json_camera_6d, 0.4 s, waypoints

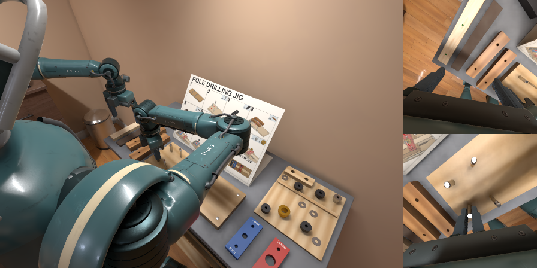R -175 83 761, 2 75 66, 44 58 -68, 10. L -317 -72 812, 2 75 66, 93 23 -29, 110. Base. Camera 618, -2 -75 -66
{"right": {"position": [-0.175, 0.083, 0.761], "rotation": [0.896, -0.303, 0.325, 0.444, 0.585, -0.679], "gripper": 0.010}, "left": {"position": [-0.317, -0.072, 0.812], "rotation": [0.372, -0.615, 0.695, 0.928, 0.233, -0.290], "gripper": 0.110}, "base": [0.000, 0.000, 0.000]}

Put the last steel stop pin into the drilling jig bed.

{"right": {"position": [-0.176, 0.086, 0.763], "rotation": [0.896, -0.303, 0.326, 0.444, 0.585, -0.678], "gripper": 0.000}, "left": {"position": [-0.317, -0.072, 0.812], "rotation": [0.372, -0.615, 0.695, 0.928, 0.233, -0.290], "gripper": 0.110}, "base": [0.000, 0.000, 0.000]}
